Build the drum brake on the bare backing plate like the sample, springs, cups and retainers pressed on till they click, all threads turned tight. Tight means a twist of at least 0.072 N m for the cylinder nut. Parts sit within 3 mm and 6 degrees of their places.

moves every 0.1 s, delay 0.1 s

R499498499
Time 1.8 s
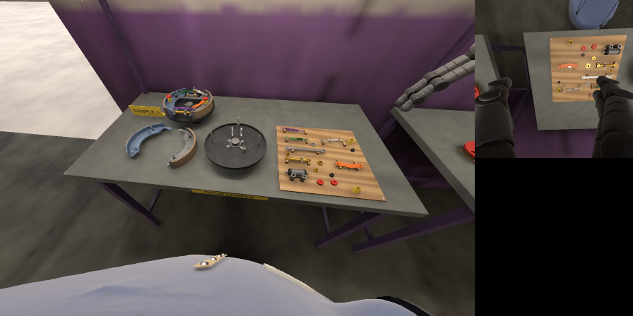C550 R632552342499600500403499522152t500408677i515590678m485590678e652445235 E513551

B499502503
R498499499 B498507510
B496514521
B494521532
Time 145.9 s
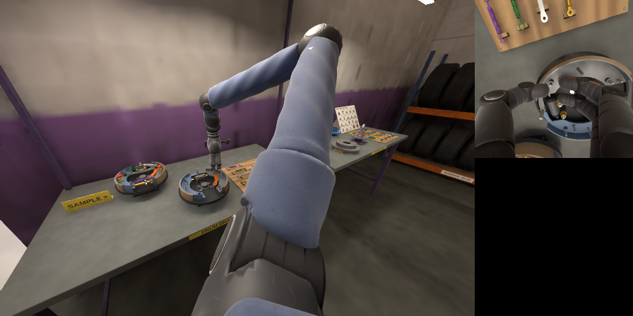C526 R473606446498600503524504403014t500481658i515517660m485518660e560475387 E424527

R556509528499488499500
R555515529499488499500
R554518529499489498500
R551520526499490498500
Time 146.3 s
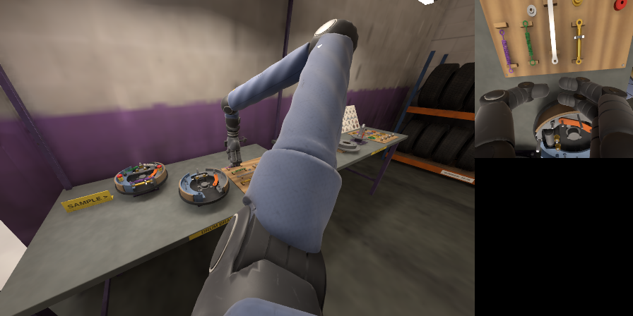C526 R496612459499600500541501409014t500481658i515517660m485518660e565475384 E424527

R546520524500492499500
R538519519500494499500
R529517514500496499500
R517516508
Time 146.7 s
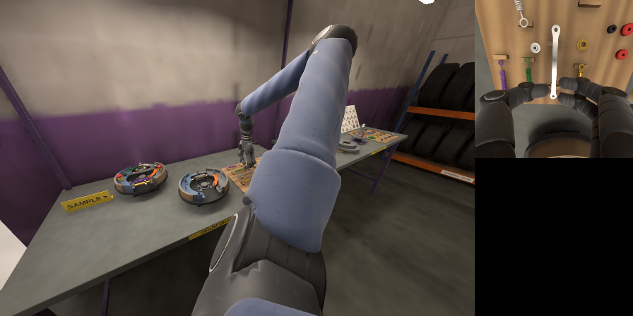C526 R513621468499600499549499413014t500481658i515517660m485518660e565478386 E424527

R508514503501499499500
R502507500
hold
hold
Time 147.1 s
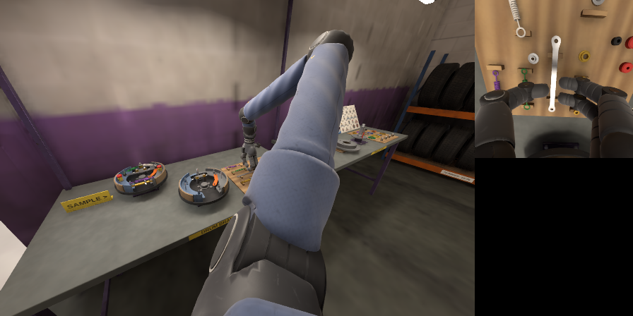C526 R515625469500600499550499414014t500481658i515517660m485518660e565480387 E424527

hold
hold
R500499499
R499499499
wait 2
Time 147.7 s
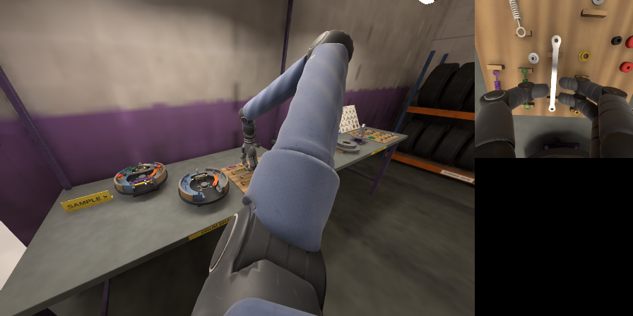C526 R515625469500600499550499414014t500481658i515517660m485518660e565480387 E424527

R500505499t500499500i500502500m500501500
R501512499t500497500i500503500m500503500
R501515499i500503500
R501514498
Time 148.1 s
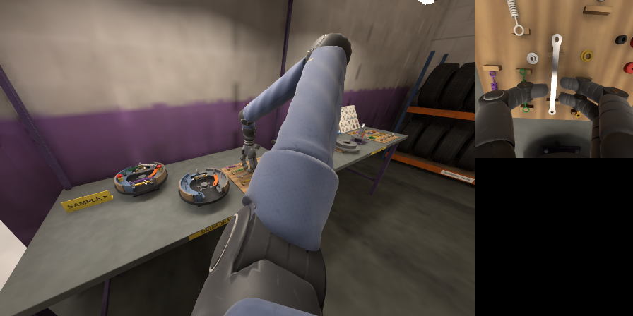C526 R515629469500600499550499414018t500479658i515519660m485520660e565481388 E424527

R500511498
R500508498
R500504499
R500502499
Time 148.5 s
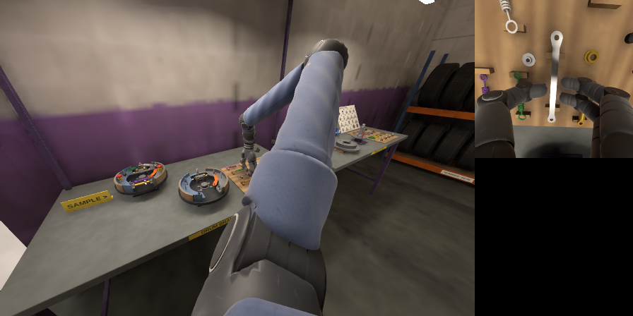C526 R515634469500600499550499414020t500478658i515520660m485521660e565484390 E424527

hold
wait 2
Rt500506500i500495500m500495500
hold
Rt500505500i500495500m500495500
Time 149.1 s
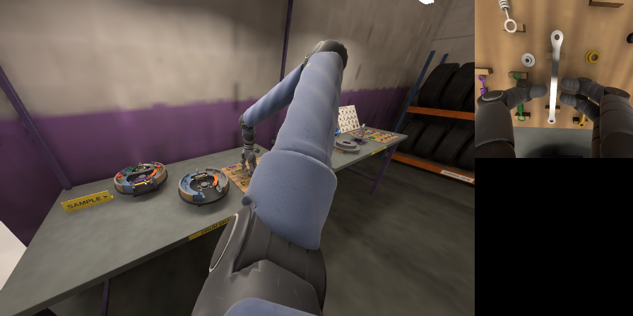C526 R515635469500600499550499414015t500481658i515518660m485519660e565484391 E424527

Rt500503500i500495500m500494500
Rt500503500i500495500m500494500
Rt500503500i500495500m500494500
Rt500504500i500495500m500494500
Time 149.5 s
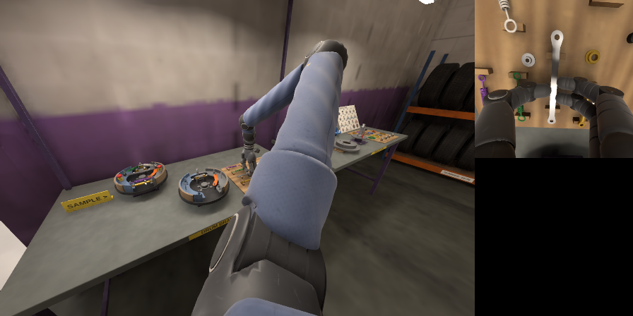C526 R515635469500600499550499414006t500485659i515513660m485513661e565484391 E424527

Rt500500499i500499499m500499499
Rt500503498i500498498m500497498
Rt500505496i500496497m500496496
Rt500506496m500495497
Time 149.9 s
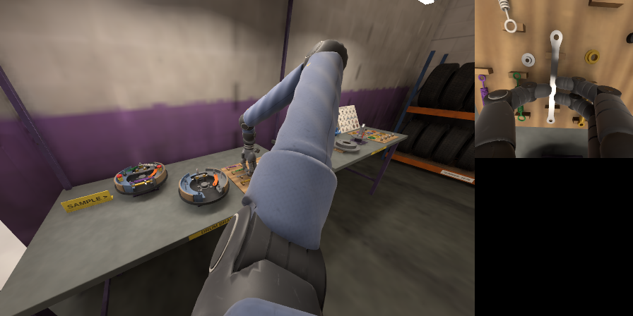C526 R515635469500600499550499414004t500485659i515511661m485511661e565484391 E424527

Rt500507496i500494497m500494497
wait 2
R500489499
R498478497
R490470492
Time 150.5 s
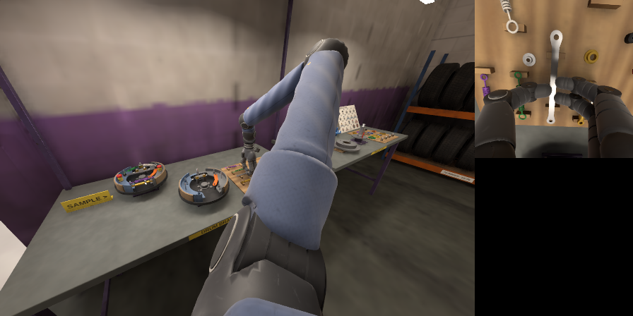C526 R515632469500600499550499414004t500485659i515511660m485511661e565484390 E424527

R480467487
R470464480
R462463476
R456464472
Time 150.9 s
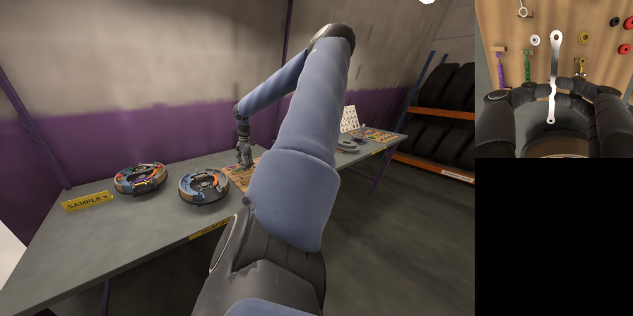C526 R505618463500600500550500414003t500485659i515511660m485511661e564476385 E424527

R453468470
R449476468499500501500
R447484467
R447492466
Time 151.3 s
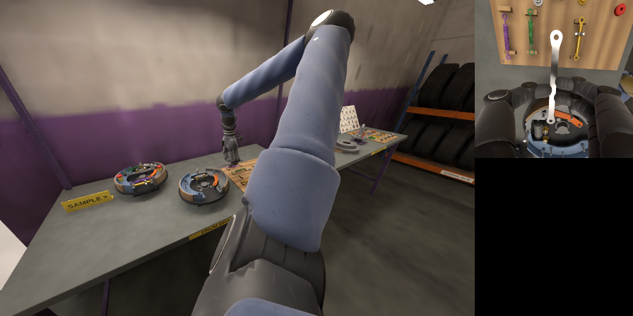C526 R482606448500600500550500413003t500485659i515511660m485511661e559470384 E424527

R445496465
R448499466
R451500468
R460503472
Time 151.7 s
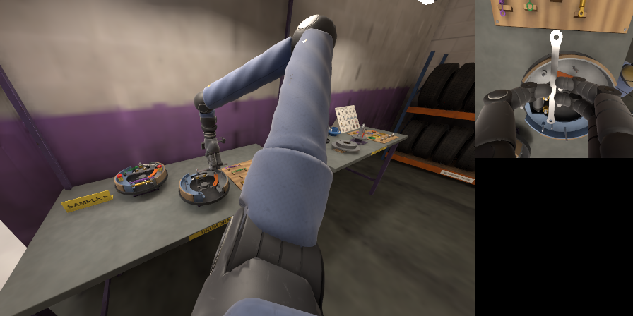C526 R462605436501600500550499413003t500485659i515511660m485511661e552472388 E424527

R469507479
R482512487
R492514493
R498508497
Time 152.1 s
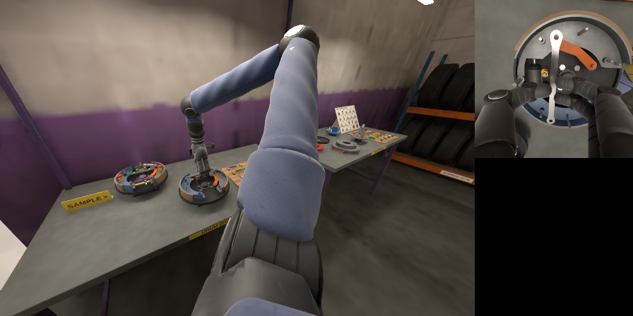C526 R450610428501600499550499414003t500485659i515511660m485511661e545476394 E424527

R500502498
R500498499500500501500
hold
R501498499
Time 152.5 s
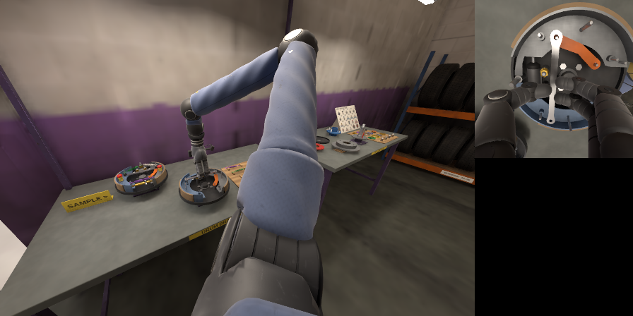C526 R450611428500600499550499413003t500485659i515511660m485511661e544478395 E424527

R501499498
R501500498501499500500
R501502498
R501503498
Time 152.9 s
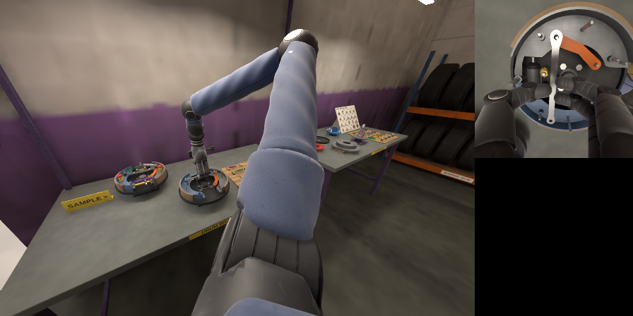C526 R450612428500600500551500414003t500485659i515511660m485511661e545478395 E424527

R501503498
R501503499
R501504499
R501504499
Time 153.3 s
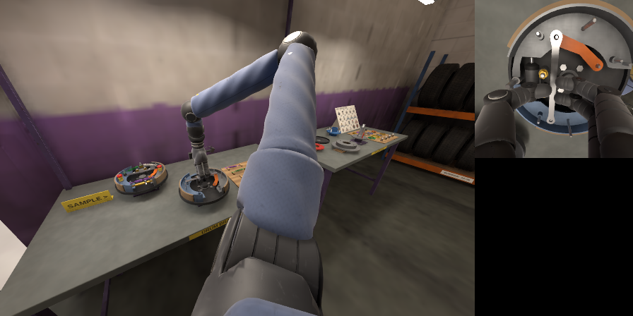C526 R450615428500600500551500414003t500485659i515511660m485511661e544479396 E424527

R501503499
R501503498
hold
hold
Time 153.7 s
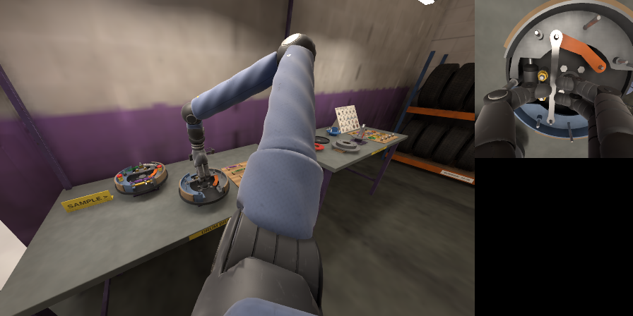C526 R450616428500600500551500414003t500485659i515511660m485511661e544480397 E424527

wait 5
R502498498t500504498i500497499m500497499
Rt500501500i500499500m500499500
R501498499t500498500i500502500m500502500
Rt500497500i500503500m500503500
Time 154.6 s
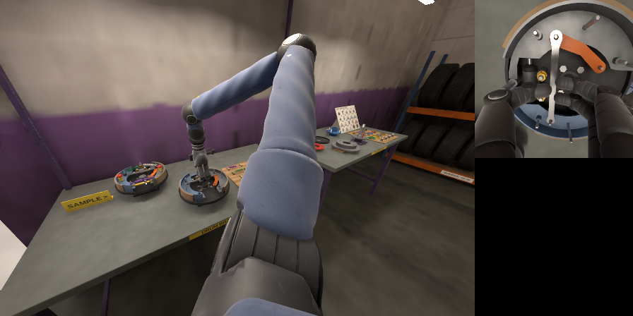C526 R450616427500600500551500414004t500485659i515511661m485511661e544480397 E424527

Rt500496500i500505500m500506500
Rt500499500
Rm500502499
hold
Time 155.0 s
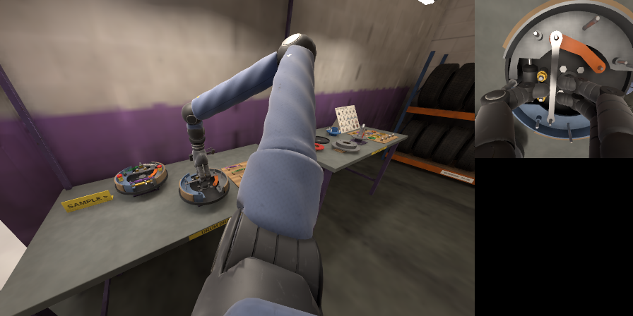C526 R450616428500600500551500414011t500482659i515516661m485516661e544480397 E424527

R500494498
R500486498
R504477500i500500499
R509471502
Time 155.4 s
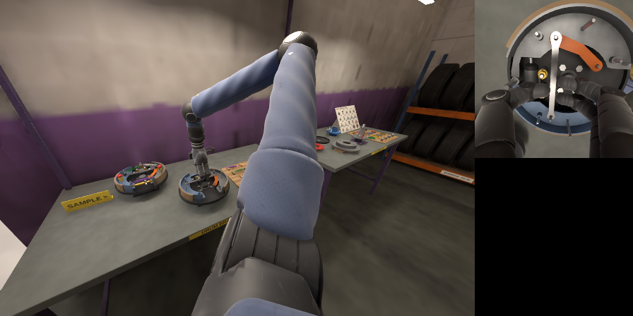C526 R451612427500600500551500414011t500482659i515516660m485516660e546477394 E424527

R521474506
R537486511
R549495515
R554498517
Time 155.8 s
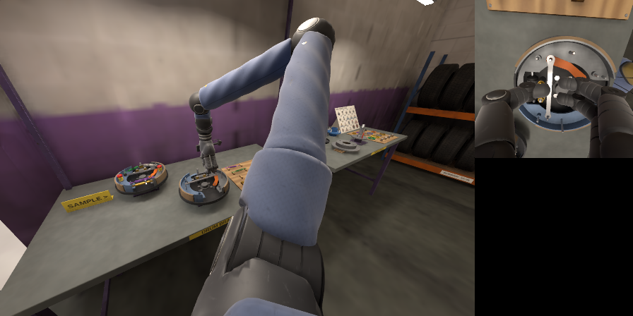C526 R462605431500600500551500414011t500482659i515516660m485516660e552473389 E424527

R556500518
R556503517500501499500
R554508516
R553514516
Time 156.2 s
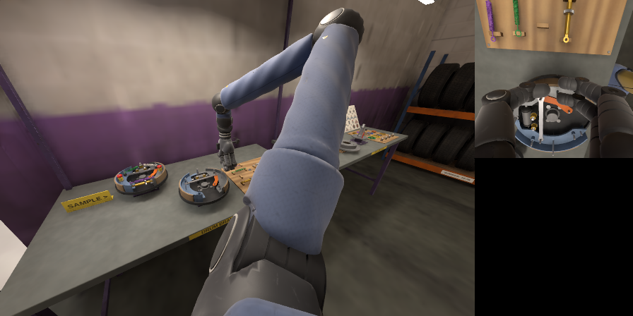C526 R485607440499600499550500414011t500482659i515516660m485516660e565471381 E424527

R549520515
R544523514
R536523511
R528521508
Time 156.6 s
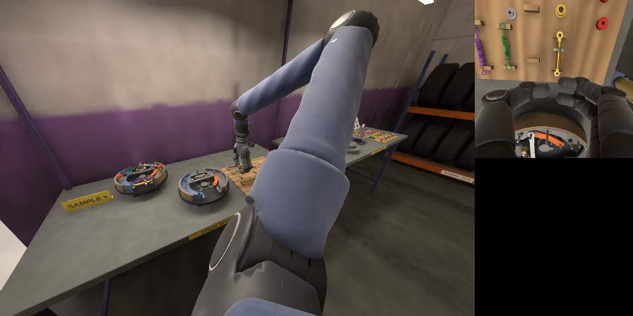C526 R507618447499600499550499414011t500482659i515516660m485516660e573473377 E424527

R519519505
R510516502
R504511500
hold
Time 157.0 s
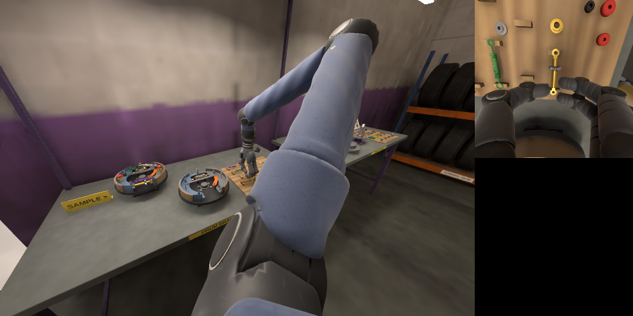C526 R512625449500600499550499414011t500482659i515516660m485516660e574476379 E424527

hold
hold
hold
R500499499
R499500499
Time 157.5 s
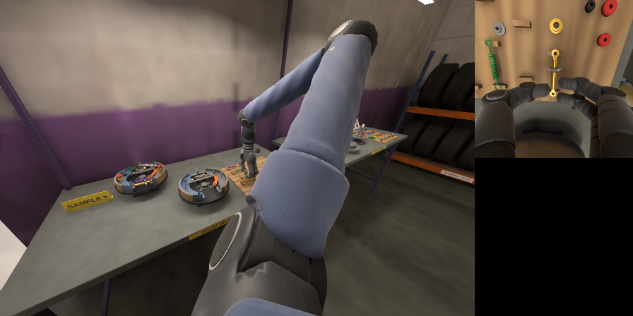C526 R512625449500600499550499414011t500482659i515516660m485516660e574476379 E424527

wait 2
R500498499
hold
Rt500496499i500504500m500504500
Rt500494499i500507500m500507500
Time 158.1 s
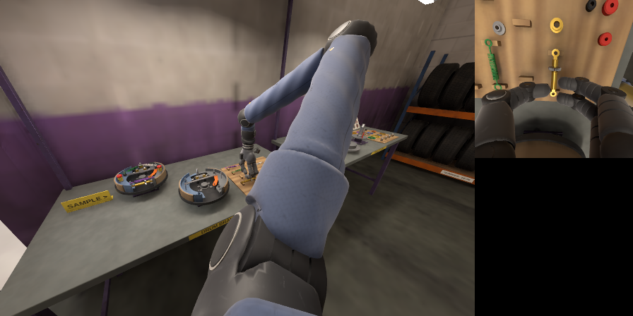C526 R512626449500600499550499414011t500482659i515516660m485516660e574476379 E424527

hold
Rt500497500
hold
hold
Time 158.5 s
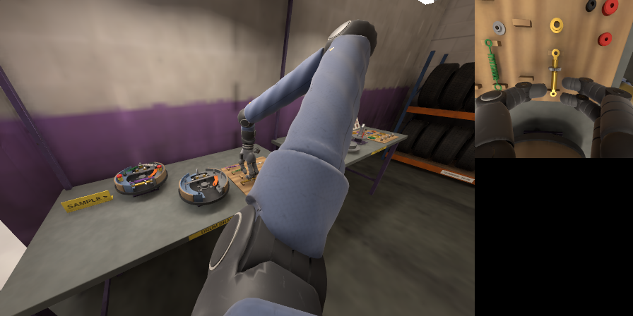C526 R512626449500600499550499414024t500476658i515523660m485523660e574476379 E424527

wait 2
R499505498
R499512498
R500515498
R500514499
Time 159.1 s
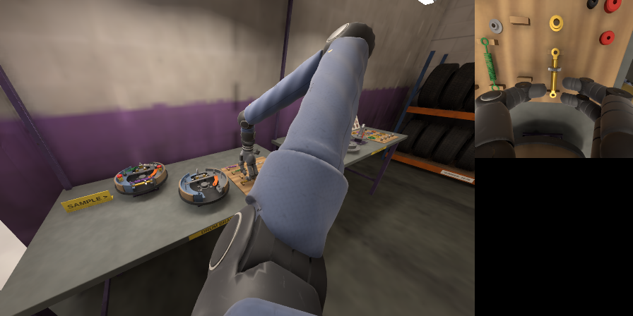C526 R512628449500600499550499414024t500476658i515523660m485523660e574478381 E424527

R500511499
R500508499
R500505499
R500502498
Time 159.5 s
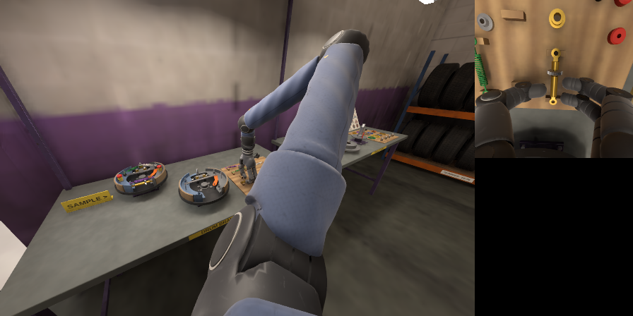C526 R512634448500600499550499414024t500476658i515523660m485523660e573481383 E424527

R500500499
R500499499
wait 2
Rt500506500i500495500m500495500
hold
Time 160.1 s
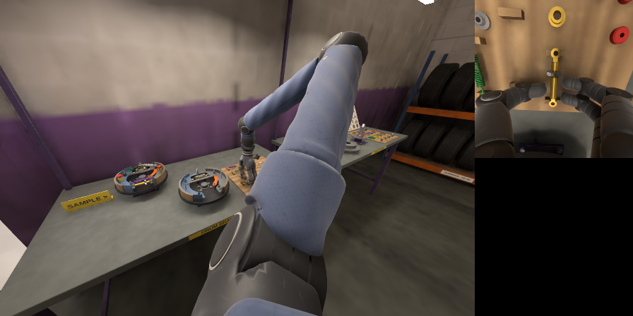C526 R512635448500600499550499414024t500476658i515523660m485523660e573481384 E424527

Rt500505500i500495500m500495500
Rt500503500i500495500m500495500
Rt500502500i500495500m500495500
Rt500503500i500495500m500495500
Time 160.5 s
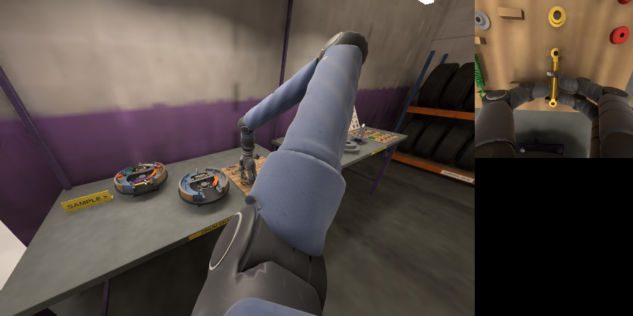C526 R512635448500600499550499414011t500483658i515516660m485516660e573481384 E424527

Rt500503500i500495500m500495500
Rt500504500i500495500m500495500
Rt500500499i500499499m500499499
Rt500502498i500498498m500498498
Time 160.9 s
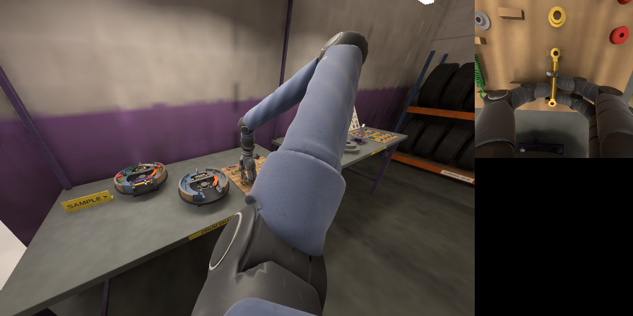C526 R512635448500600499550500414005t500484659i515512661m485512661e573481384 E424527

Rt500505496i500497497m500496497
Ri500496498
Rt500506497i500495498m500495498
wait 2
R500489499
R499478498
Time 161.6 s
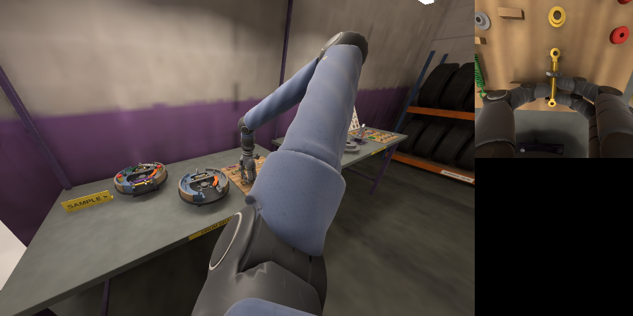C526 R512635448500600499550499414005t500484659i515512660m485512660e573481384 E424527

R495467494
R490462488
R480458480
R472457472
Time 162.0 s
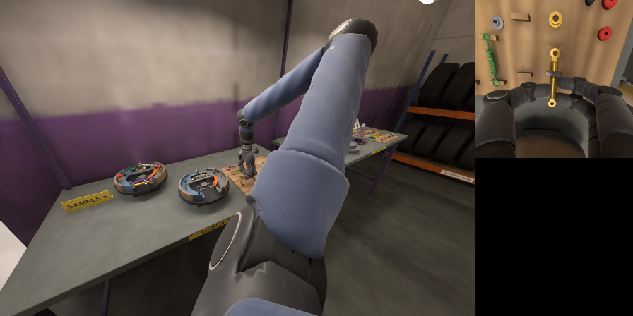C526 R509621445500600500550500414005t500484659i515512660m485512660e574472376 E424527

R466459466
R463465462
R458475458
R455485455e499511511
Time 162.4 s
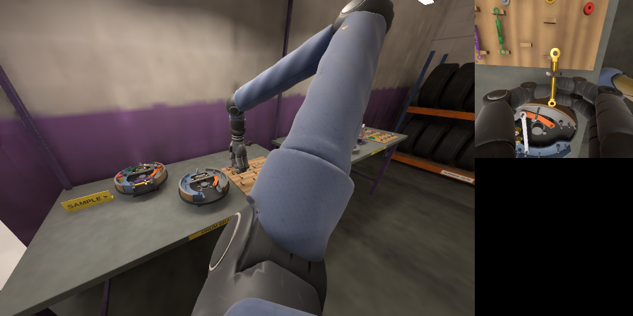C526 R494605431500600500550500414005t500484659i515512660m485512660e572465371 E424527

R454493455499501501500e502524522
R454498455e494521525
R456500455
R460502458
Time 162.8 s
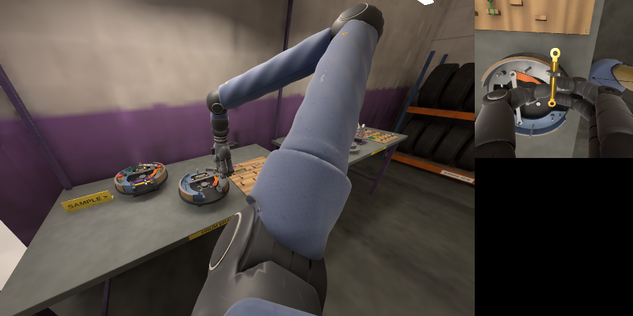C526 R477603414500600500549500413005t500484659i515512660m485512660e571471377 E424527

R469512467
R480521479
R491523490
R498519496
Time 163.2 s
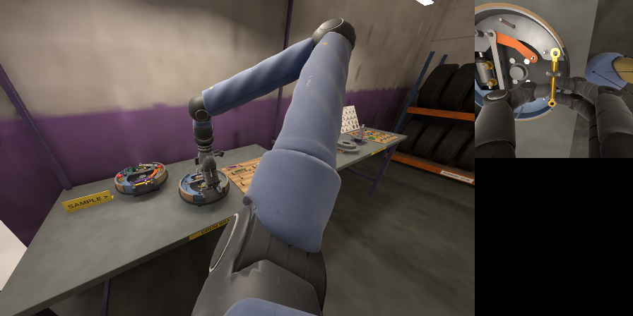C526 R464609400500600500550500413005t500484659i515512660m485512660e562477388 E424527

R501509498
R500502498
R500498498
hold
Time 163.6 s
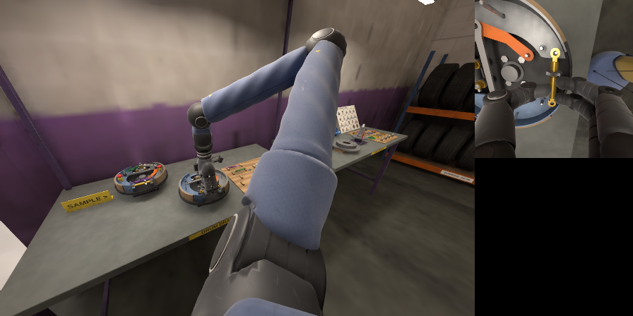C526 R463613399500600500549500413005t500484659i515512660m485512660e561479389 E424527

hold
hold
R501498499
R502498499
hold
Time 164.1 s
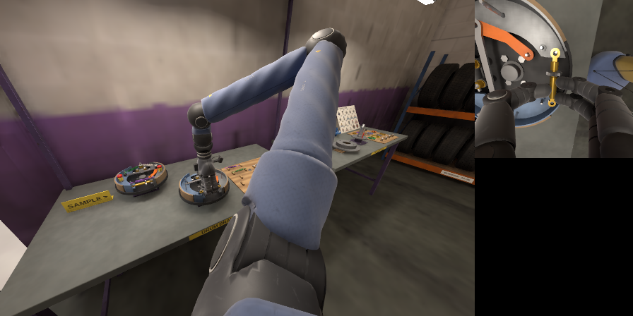C526 R464613399500600500550500413005t500484659i515512660m485512660e562479389 E424527

hold
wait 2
R501500498500499500500
R501501497
R501502498
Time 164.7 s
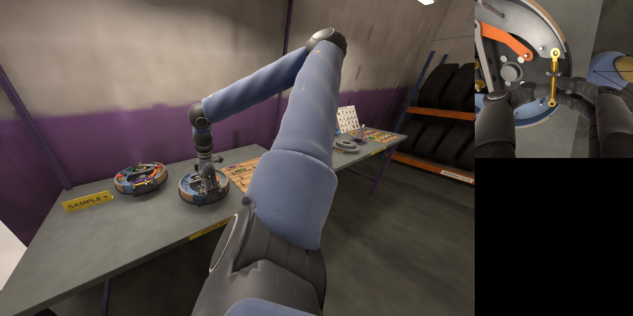C526 R464614399500600499550500414005t500484659i515512660m485512660e562479389 E424527

R501503499
R501504499
R501503498
R500503498
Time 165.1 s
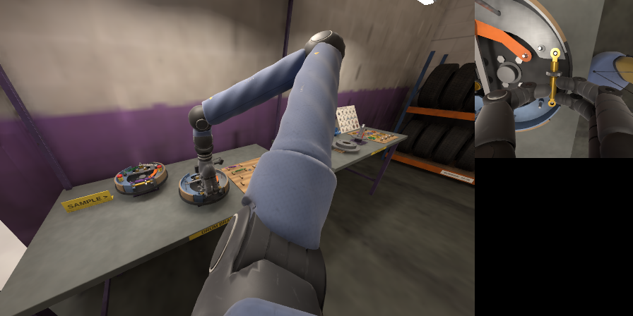C526 R464616399500600499550499414005t500484659i515512660m485512660e561480390 E424527

R500503499500500500500
R501503499
R501502499
hold
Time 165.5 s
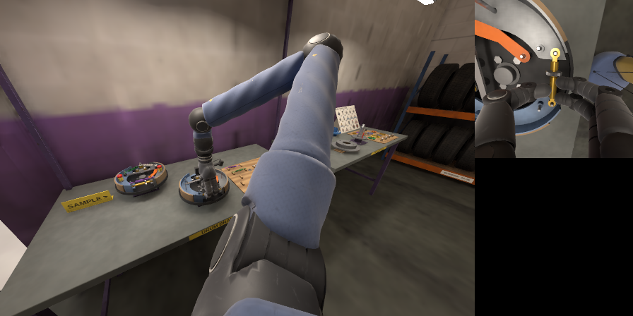C526 R464618399500600499550499414005t500484659i515512660m485512660e561481391 E424527

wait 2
Rt500503498i500498499m500498499
Rt500499500i500499500m500499500
Rt500498500i500502500m500502500
Rt500497500i500503500m500503500
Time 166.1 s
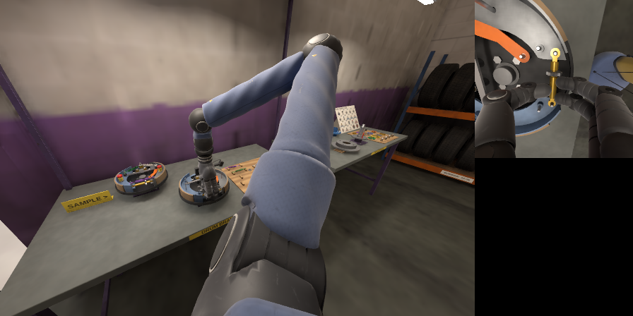C526 R464618399500600499550499414006t500484659i515512660m485512660e561481391 E424527

Rt500497500i500505500m500506500
Ri500504500
Rm500503500
hold
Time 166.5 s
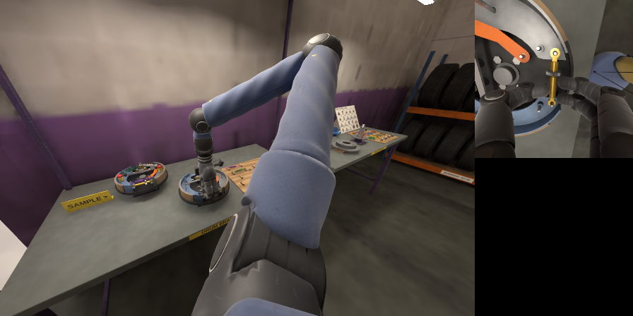C526 R464618399500600499550499414013t500481659i515516660m485517660e561481391 E424527

R500494498
R500486498
R502476500t500501500
R505468503500499500500
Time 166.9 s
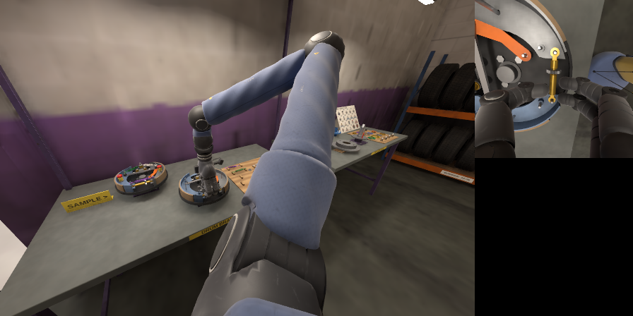C526 R464613399500600499550499414014t500481659i515517660m485518660e562479388 E424527

R515471512500498500500
R529483525500496500500
R540494535500494500500
R545498539500492500500
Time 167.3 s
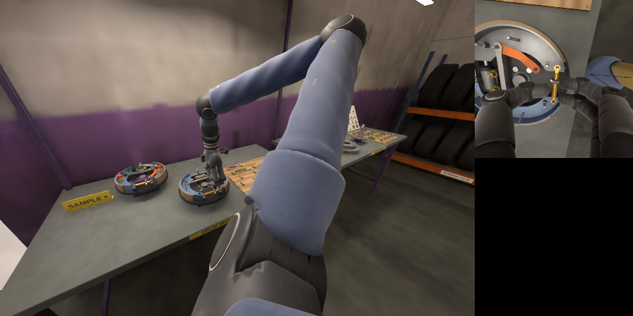C526 R473605407500600499554499416014t500481659i515517660m485518660e568474382 E424527

R546500539500491499500
R545501538501490499500
R545505539501490499500
R545509539501489500500
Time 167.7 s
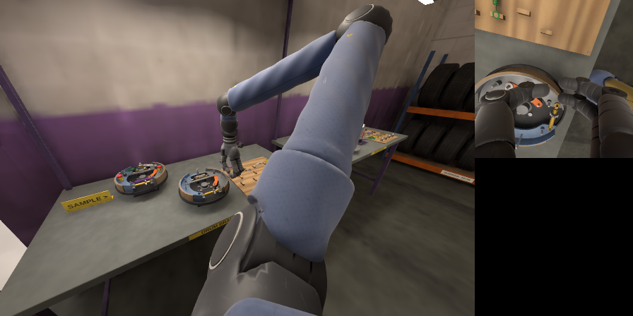C526 R491606424500600498565499424014t500481659i515517660m485518660e576471374 E424527

R544513538501489500500
R543516537501489499500
R542518537502489499500
R542518537502490499500
